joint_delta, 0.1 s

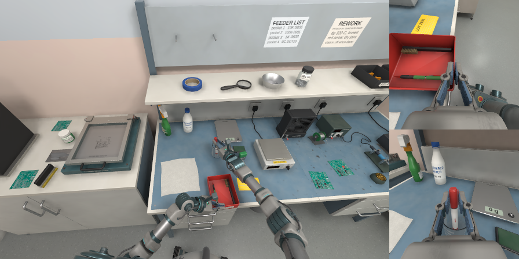R joints 48 12 -60 53 -140 -1 4, 730 3 121, 81 56 -17, 58 -81 5, 19. L joints 1 10 -31 112 -137 63 -41, 372 -63 52, 26 -78 -57, -95 -32 0, 2. Torso joints 488. Base. Camera 66 14 931, 67 13 -74, 19 -98 0

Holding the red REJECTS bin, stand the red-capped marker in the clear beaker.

R499500501500500501500510 L500500500500500500500498 B500500500
